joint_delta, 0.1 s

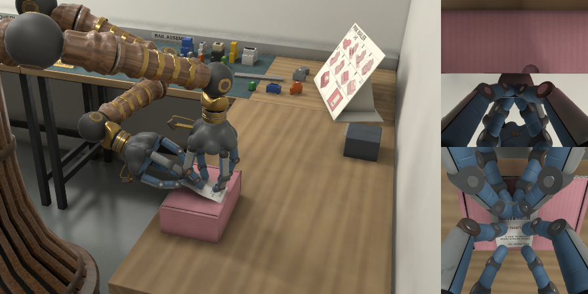R joints 20 106 -117 77 114 -69 3, 784 -84 973, -3 0 -100, 69 72 -2, 41, tips 0 -30 179, 31 0 179, 0 31 179, -31 0 179. L joints 16 69 -104 113 -2 -100 53, 717 -88 970, 93 2 -37, -28 70 -66, 3, tips 0 11 178, 10 -1 179, -1 -12 179, -11 -1 178. Torso joints 314. Base. Camera 1129 -1169 1707, -25 84 -49, 95 30 2

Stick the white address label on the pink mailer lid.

R505487494516474527517499t500500500i500500500m500500500r500500500 L502493493499493501503497t500493496i489500494m501511494r511500494 B500500500
